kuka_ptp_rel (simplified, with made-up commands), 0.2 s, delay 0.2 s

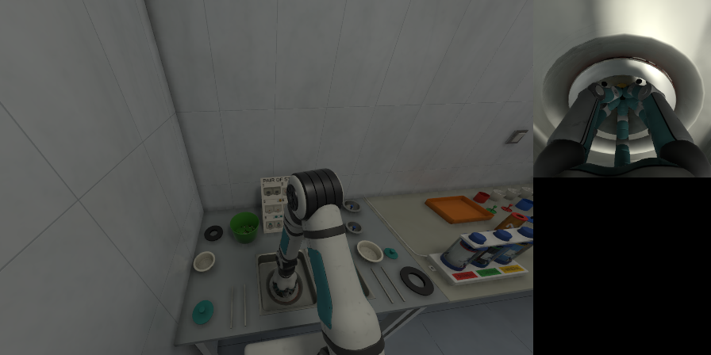R joints -8 39 133 -3 7 161, 402 48 753, 0 -1 -100, -87 -50 0, 10, tips 0 -13 146, 13 -4 147, 8 10 147, -6 10 147, -11 -3 147. Torso joints 684. Base. Camera 27 175 1649, 82 -10 -57, -13 -99 0

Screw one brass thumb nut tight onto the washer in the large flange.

PTP_REL {A1 0.06, A2 -1.35, A3 0.51, A4 0.31, A5 0.83, A6 -0.37}
GRIP(9.1)
SET_thumb({thumb_x 0.0, thumb_y -2.0, thumb_z -0.1})
SET_index({index_x 1.2, index_y -0.7, index_z -0.1})
SET_middle({middle_x 0.8, middle_y 1.0, middle_z 0.3})
SET_ring({ring_x -1.4, ring_y 1.2, ring_z 0.4})
SET_little({little_x -2.5, little_y -0.3, little_z -0.2})
